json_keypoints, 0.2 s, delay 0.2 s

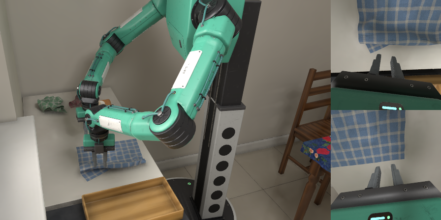R 495 9 850, 3 0 -100, 99 16 3, 27. L 468 225 848, 1 2 -100, -100 8 -1, 25. Base. Camera 501 1206 1633, -24 -84 -49, -97 23 7
{"right": {"points": [491.3, 8.4, 969.6, 472.4, 5.0, 848.8, 518.5, 12.6, 850.4]}, "left": {"points": [466.9, 223.0, 968.3, 445.4, 227.1, 848.1, 490.5, 223.4, 848.5]}, "base": [0.0, 0.0, 0.000]}

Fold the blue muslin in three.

{"right": {"points": [533.6, 11.8, 969.0, 510.7, 8.0, 849.0, 556.9, 15.6, 849.1]}, "left": {"points": [506.7, 237.1, 966.8, 483.3, 232.9, 847.0, 528.0, 239.9, 846.6]}}
